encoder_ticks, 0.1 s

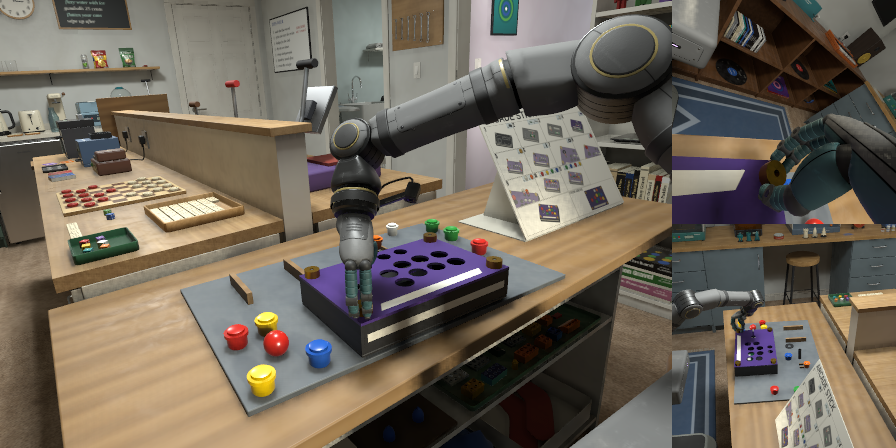R joints 9 43 44 79 7 80 -111, 421 225 81, 0 0 -100, -75 67 0, 22, tips 13 22 104, 20 56 105, 5 55 105. Torso joints 447. Base. Camera 1 498 358, 82 -47 -31, -51 -86 -6
2149,2537,2545,2946,2127,2960,785,22,13,22,104,20,56,105,5,55,105,447,0,0,2048

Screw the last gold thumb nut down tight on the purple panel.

2142,2544,2544,2936,2119,2973,781,18,13,23,104,20,54,105,5,54,105,447,0,0,2048
